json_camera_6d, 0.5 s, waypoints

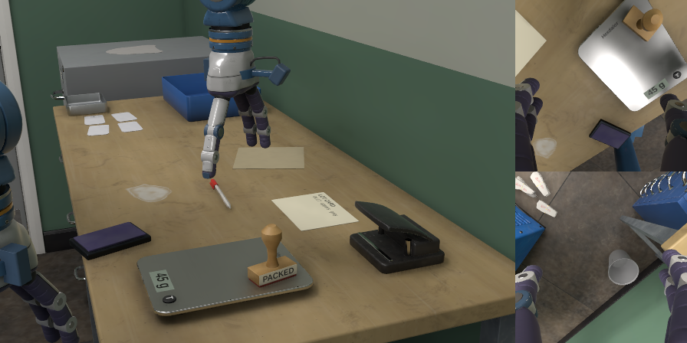R -231 183 612, 3 94 33, 45 -31 84, 126, tips 0 -75 146, 12 74 147, -12 74 147. L -32 -29 965, 3 94 33, -44 31 -84, 126, tips 0 75 145, 12 -74 147, -12 -74 147. Camera 460, -3 -94 -33
{"right": {"position": [-0.231, 0.183, 0.612], "rotation": [-0.895, -0.126, 0.428, 0.445, -0.308, 0.841], "gripper": 0.126, "thumb": [0.000, -0.075, 0.146], "index": [0.012, 0.074, 0.147], "middle": [-0.012, 0.074, 0.147]}, "left": {"position": [-0.032, -0.029, 0.965], "rotation": [0.895, 0.124, -0.428, -0.444, 0.309, -0.841], "gripper": 0.126, "thumb": [0.000, 0.075, 0.145], "index": [0.012, -0.074, 0.147], "middle": [-0.012, -0.074, 0.147]}}

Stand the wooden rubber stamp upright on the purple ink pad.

{"right": {"position": [-0.231, 0.183, 0.612], "rotation": [-0.895, -0.126, 0.428, 0.445, -0.308, 0.841], "gripper": 0.126, "thumb": [0.000, -0.075, 0.146], "index": [0.012, 0.074, 0.147], "middle": [-0.012, 0.074, 0.147]}, "left": {"position": [-0.018, -0.011, 0.942], "rotation": [0.893, 0.072, -0.444, -0.443, 0.313, -0.840], "gripper": 0.106, "thumb": [0.000, 0.061, 0.146], "index": [0.012, -0.060, 0.147], "middle": [-0.012, -0.060, 0.147]}}
